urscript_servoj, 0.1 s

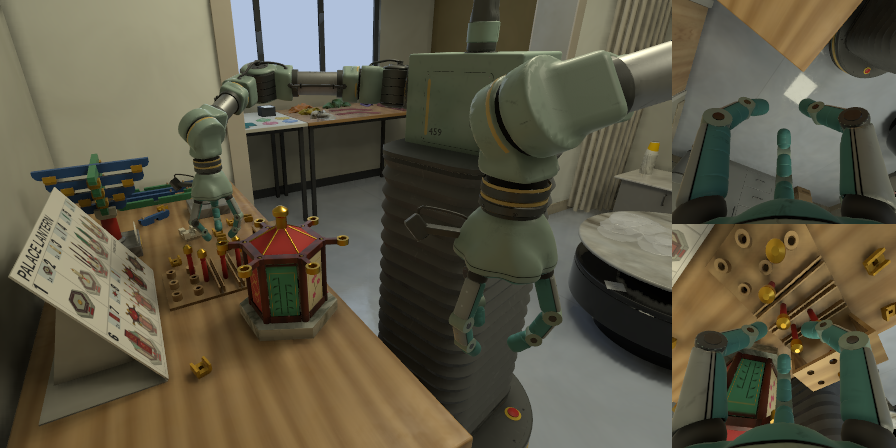R joints 96 46 -112 85 -110 87 4, 546 -323 141, -1 0 -100, -99 -15 1, 45, tips 0 -30 146, 26 16 146, -26 15 147. L joints 118 49 -127 93 -99 89 -116, 519 344 241, 0 0 -100, -58 -82 0, 40, tips 0 28 146, 24 -14 146, -24 -14 146. Torso joints 375. Base. Camera 866 497 532, -58 -70 -41, -76 65 -2
servoj([1.6778, 0.8083, -1.9474, 1.4918, -1.9149, 1.5252, 0.0629]) # right
rq_move(175) # right
set_thumb([0.000, -0.030, 0.146]) # right
set_index([0.026, 0.016, 0.146]) # right
set_middle([-0.026, 0.015, 0.147]) # right
servoj([2.0574, 0.8563, -2.2131, 1.6151, -1.7223, 1.5549, -2.0251]) # left
rq_move(184) # left
set_thumb([0.000, 0.028, 0.146]) # left
set_index([0.024, -0.014, 0.146]) # left
set_middle([-0.024, -0.014, 0.146]) # left
set_torso([0.375])
set_base([0.000, 0.000, 0.0000])

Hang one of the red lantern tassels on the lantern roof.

servoj([1.6494, 0.8074, -1.9469, 1.4878, -1.9213, 1.4961, 0.0560]) # right
set_index([0.027, 0.016, 0.146]) # right
rq_move(183) # left
set_index([0.025, -0.015, 0.146]) # left
set_base([0.000, 0.000, -0.0002])
